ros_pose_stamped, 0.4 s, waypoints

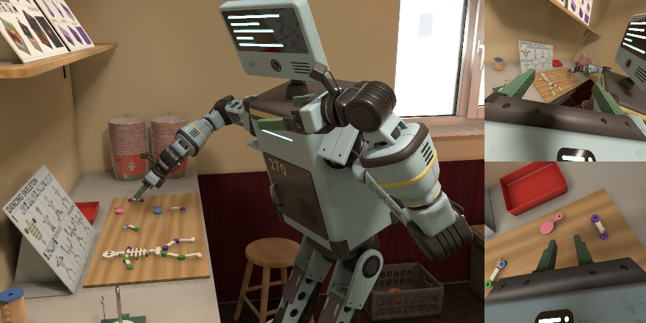R 396 -625 893, 57 -36 -74, -53 -85 1, 33. L 334 336 1354, 30 -94 -16, -90 -33 27, 110. Base. Camera 868 1186 1528, -44 -86 -27, -89 46 -2
right_pose: {position: {x: 0.3960, y: -0.6246, z: 0.8932}, orientation: {x: 0.897, y: -0.256, z: 0.347, w: 0.103}}
right_gripper: {position: 0.0335}
left_pose: {position: {x: 0.3343, y: 0.3362, z: 1.3538}, orientation: {x: 0.671, y: -0.361, z: 0.466, w: 0.451}}
left_gripper: {position: 0.1100}
base: {forward: 0.0000, left: 0.0000, turn_left: 0.000}

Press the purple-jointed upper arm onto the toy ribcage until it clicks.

right_pose: {position: {x: 0.3647, y: -0.7105, z: 0.8755}, orientation: {x: 0.914, y: -0.153, z: 0.370, w: 0.064}}
left_pose: {position: {x: 0.3344, y: 0.3362, z: 1.3539}, orientation: {x: 0.671, y: -0.361, z: 0.466, w: 0.451}}
